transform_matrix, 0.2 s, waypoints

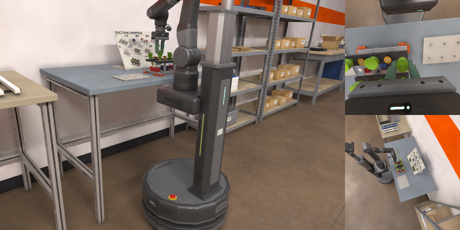R 349 -48 1005, 0 1 -100, -1 100 1, 31. Base. Camera -908 1044 1153, 67 -66 -33, -69 -72 5
matrix: -1.000 -0.007 0.003 0.349 -0.007 1.000 0.012 -0.048 -0.003 0.012 -1.000 1.005; gripper: 0.031
base: 0.000 0.000 0.000

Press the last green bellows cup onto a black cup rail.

matrix: -1.000 0.006 0.009 0.350 0.006 1.000 0.003 -0.055 -0.009 0.003 -1.000 1.002; gripper: 0.027
base: 0.000 -0.001 -0.001
